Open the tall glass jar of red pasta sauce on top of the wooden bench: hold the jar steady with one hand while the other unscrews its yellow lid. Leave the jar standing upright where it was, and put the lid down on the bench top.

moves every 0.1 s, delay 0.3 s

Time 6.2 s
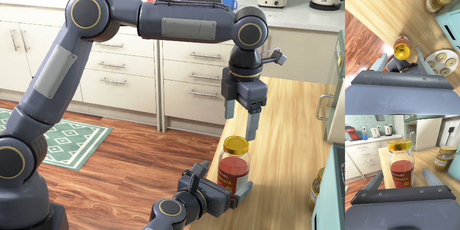C532 R535646417561517577578500438110e468625300 L538617419500600500536500407084e460554431

R506500509 L498505499
hold
hold
R499499499
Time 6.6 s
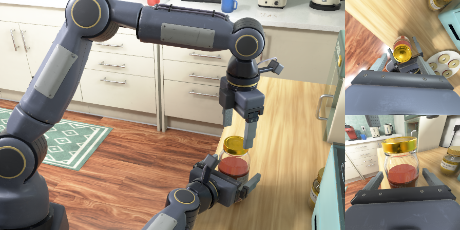C532 R541647424561517577579500438098e468625310 L537621419500600500536500407084e460554431

R499499499500500500468
hold
hold
R498499500
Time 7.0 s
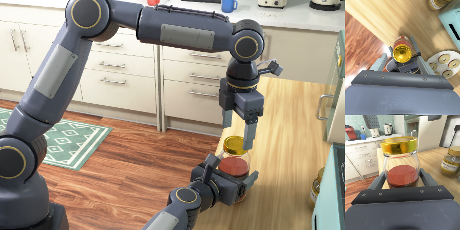C532 R541648424561517577579500438078e468625310 L537622419500600500536500407084e460554431

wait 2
L499508500
L499516500499500501492
L499516500
L499512500500500500500
